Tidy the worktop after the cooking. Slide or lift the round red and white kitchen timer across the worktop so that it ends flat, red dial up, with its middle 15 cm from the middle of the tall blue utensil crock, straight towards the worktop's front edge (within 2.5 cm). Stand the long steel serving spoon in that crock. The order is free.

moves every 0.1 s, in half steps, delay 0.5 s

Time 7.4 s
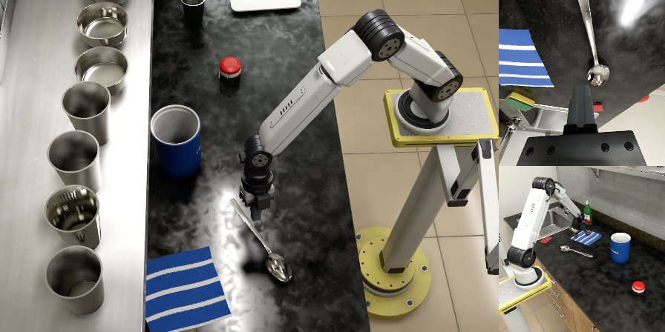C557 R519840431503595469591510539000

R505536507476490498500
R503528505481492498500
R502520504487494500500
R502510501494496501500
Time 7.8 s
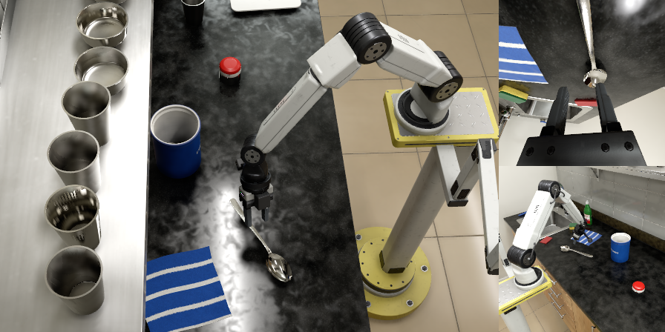C557 R520848432508588454588515545041

hold
hold
R503516497
R503534493498500499500
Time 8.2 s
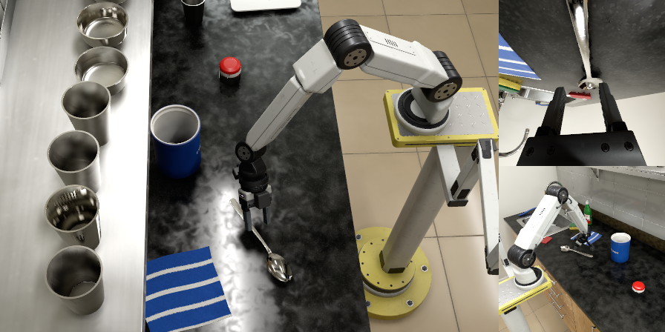C557 R521855433513580441585522548041

R503538490
R503534490
R502526491
R501518496
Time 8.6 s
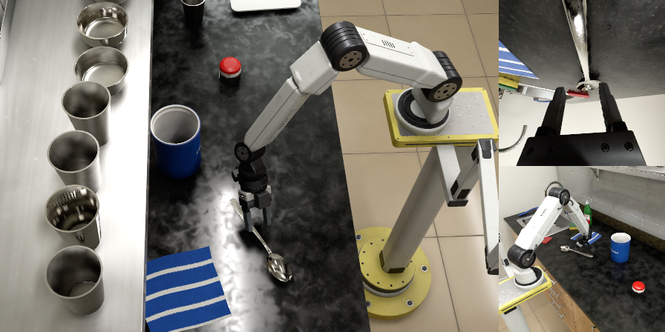C557 R522857433513579440584523549041

hold
hold
hold
R500500500500498500460
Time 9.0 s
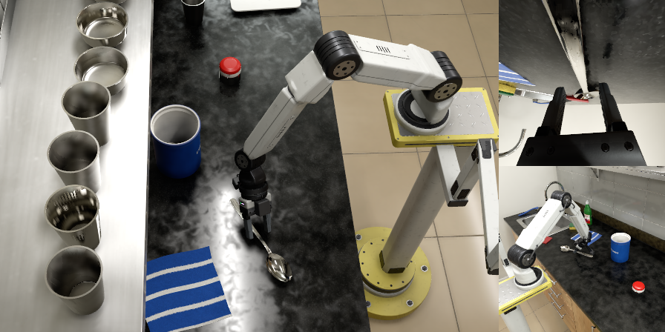C557 R522864431514578440585523548041

hold
hold
hold
hold
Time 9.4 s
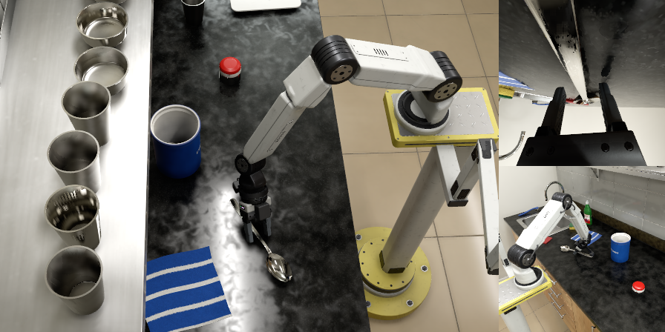C557 R522865431514578440585523548041

hold
R500492500
R499478502
R496466505
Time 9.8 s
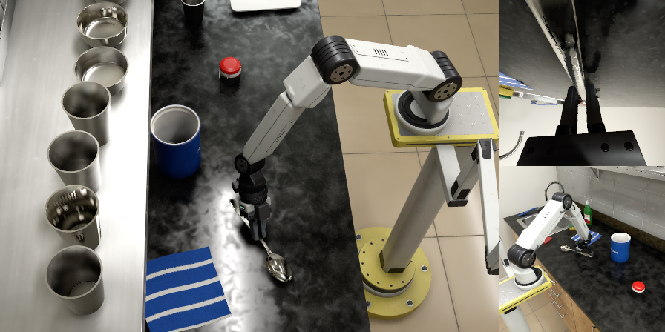C557 R522865431514578440584523549009

R494464508
R492472507
hold
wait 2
R488482511503500503500
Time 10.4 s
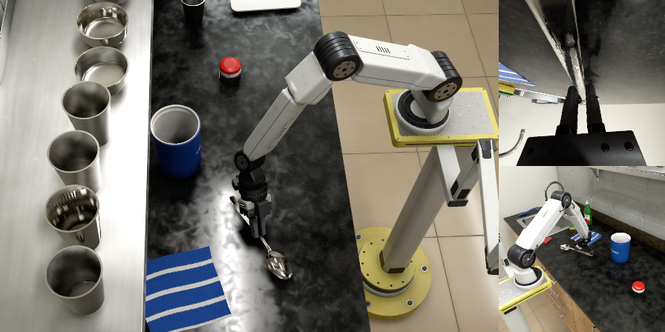C557 R522860432514579440584523549009

R477462522508498506500
R468446533514496511500
R461436538517494517500
R454428545522492520500
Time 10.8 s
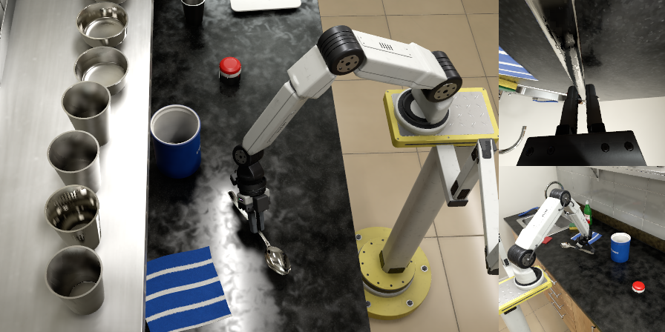C557 R521858432514579440584522549009

R450424549525492523500
R448422551524492524500
R448422551524492524500
R447422552525490523500
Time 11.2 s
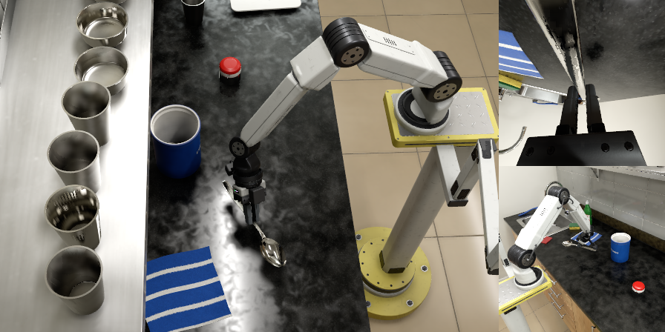C557 R516849437510584446582524553009

R448424555525490523500
R446426557525492523500
R445428556525492523500
R443428557525492523500
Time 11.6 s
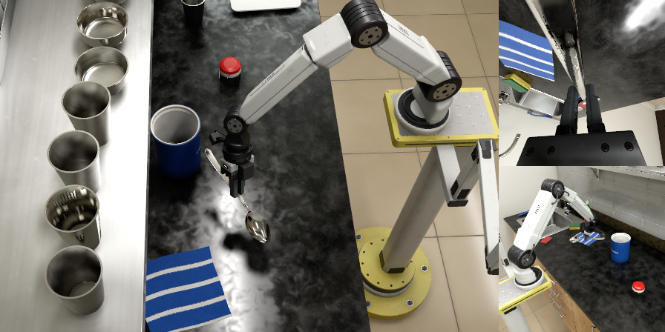C557 R504831449496593464573527563009

R444430560525492523500
R442432562524490524500
R441434563524490524500
R444442560524492522500
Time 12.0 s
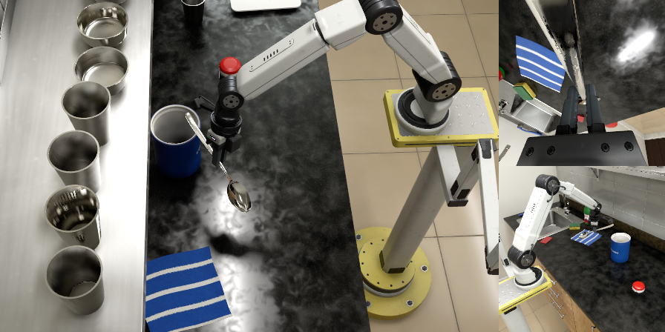C557 R494817460484596479565526572009

R452452553521494519500
R461466545514496514500
R471476533512496510500
R483488517
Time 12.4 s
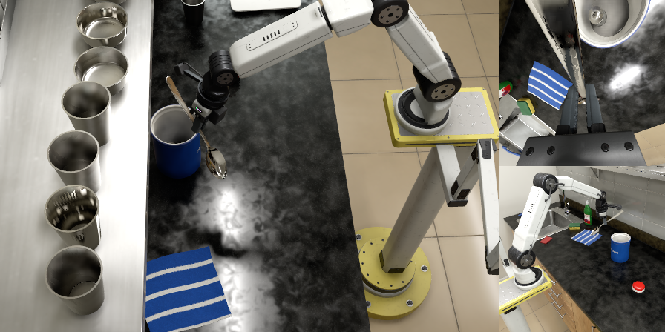C557 R482802473468594495555523580009

R495496506
R499498502499500502500
hold
hold
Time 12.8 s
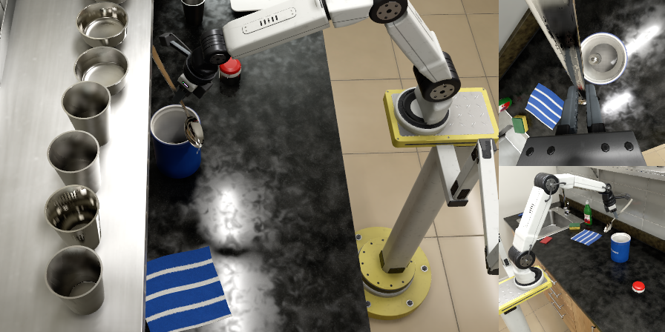C557 R472793484456590506549518585009

R503500503506498505500
R504498508514498511500
R501500514520496516500
R496502517522492520500
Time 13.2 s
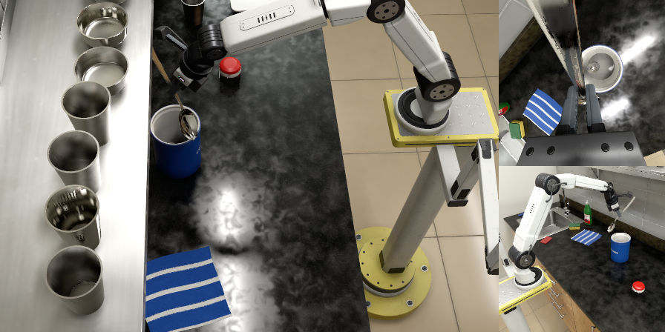C557 R471792485454589508548517586009

R490508515522486523500
R487512513521482525500
R487516507518478525500
R489518504514474521500
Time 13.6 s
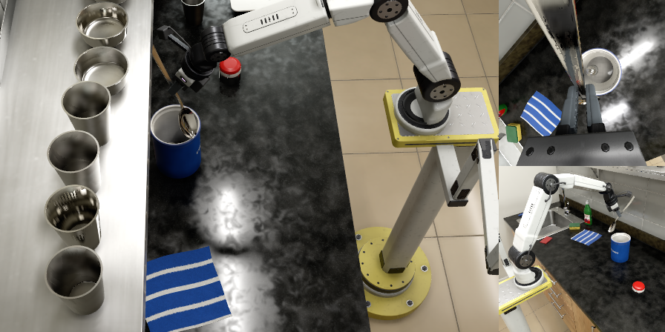C557 R471792487449585513546514588009

R492520501510472516500
R494518501507472511500
R496520499504470508500
R497524497502466504500
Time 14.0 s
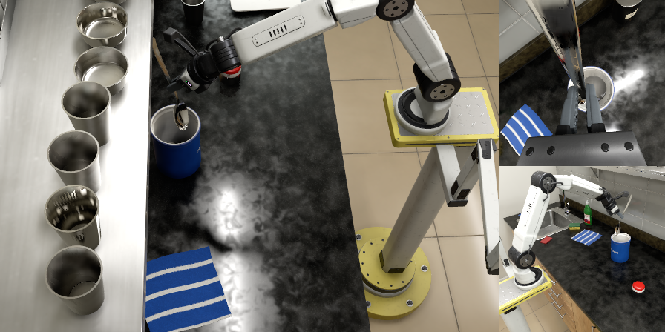C557 R469794490434572520534506594009

R497526497502464501500
R498522499500470500500
R500518500500476497500
R500514497499480494500
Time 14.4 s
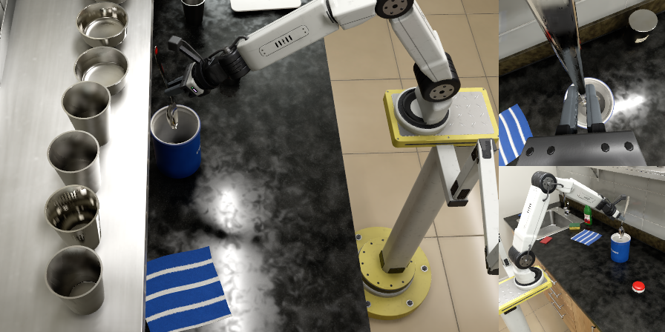C557 R467798490423563509514503599009

R500514497499480492500
R501520498502474488500
R501524498504470485500
R501526498507470482500
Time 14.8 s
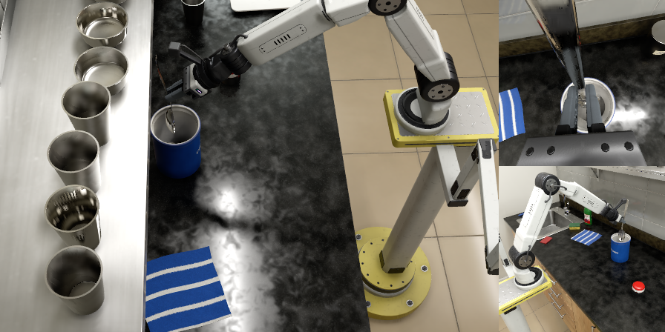C557 R467803489422562491491503600009

R504534501508472478500
R505554504509478479500
R502576504508486483500
R499584504505492491500
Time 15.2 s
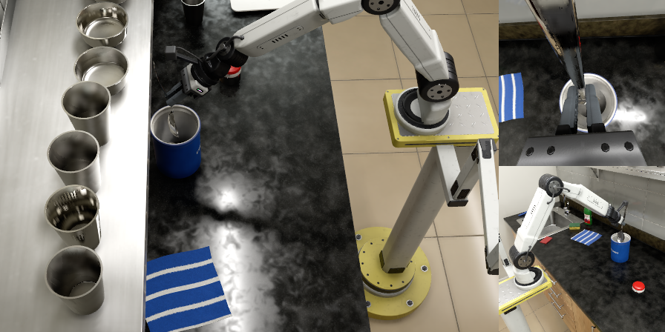C557 R467807489430568478474504596009

R498580506
R499562504
R500546503
R499530502
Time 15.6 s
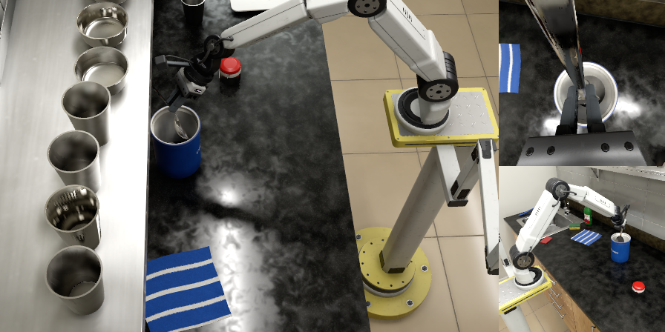C557 R468816489445579471457504590009

R499518502
R500508500
hold
hold
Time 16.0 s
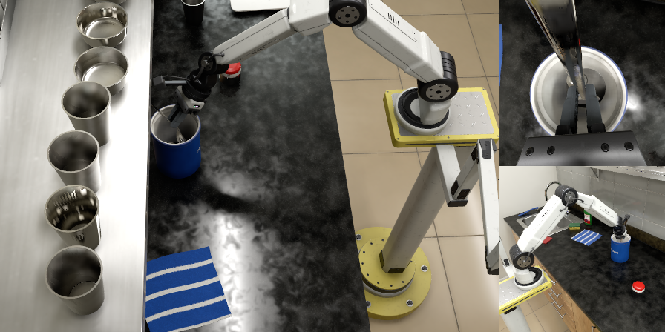C557 R467832490448580471455504589009

R500500500
hold
hold
hold
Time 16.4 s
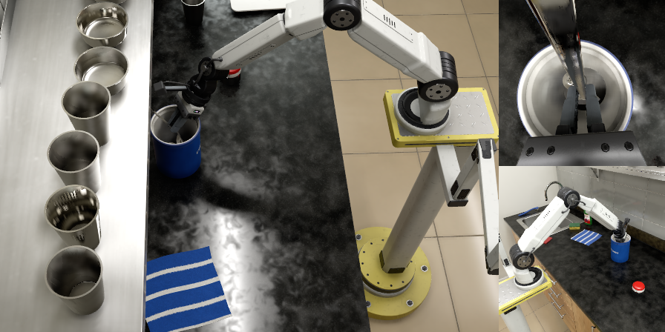C557 R467835490448580471455504589009

R500500500500500500518
hold
hold
hold
R504496501
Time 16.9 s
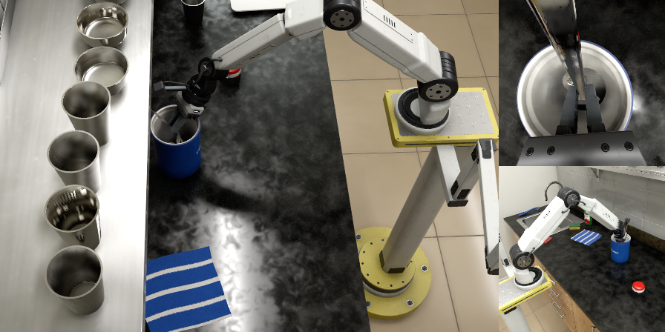C557 R467835490448580471455504589009

R515484507
R526470516
R536456522
R543454527
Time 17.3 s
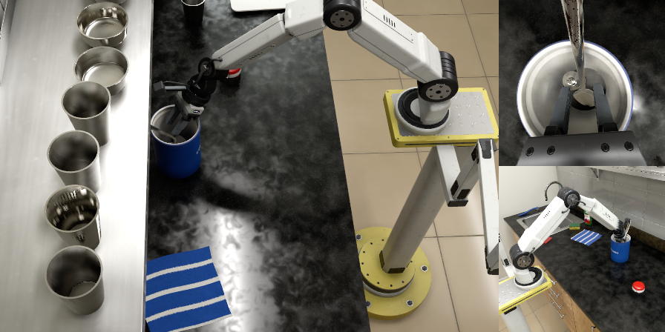C557 R467835490448580471455504589027

R541464536500502500500
R541480548500506500500
R544498564501512498500
R544512579501518498500
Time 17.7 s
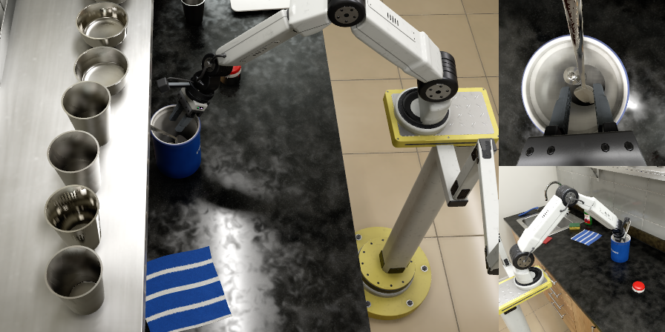C557 R471830492448580471455504589027

R544526589500522500500
R543536594502526501506
R541540595503526500500
R540544594503526500518
